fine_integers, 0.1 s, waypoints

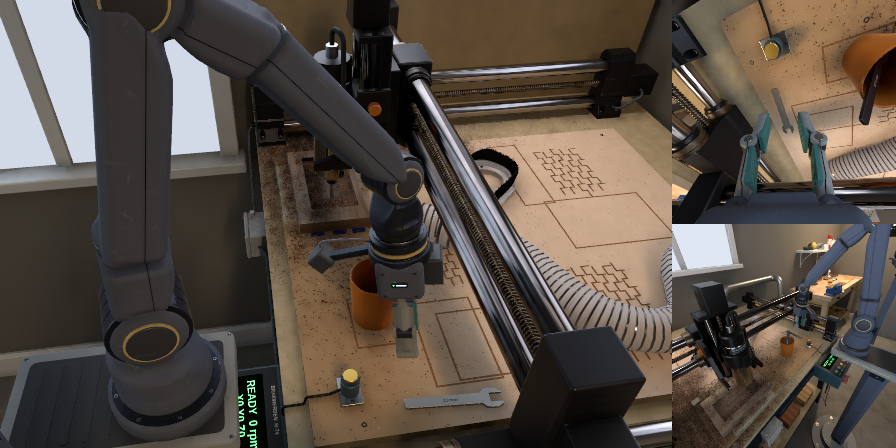R 400 20 114, 12 -13 -98, 29 95 -9, 36. Camera 238 -408 681, 12 75 -65, 99 -16 1
40024,2009,11402,4300,29640,-1704,3561

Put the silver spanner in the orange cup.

40496,-214,6624,2013,30975,-449,3559
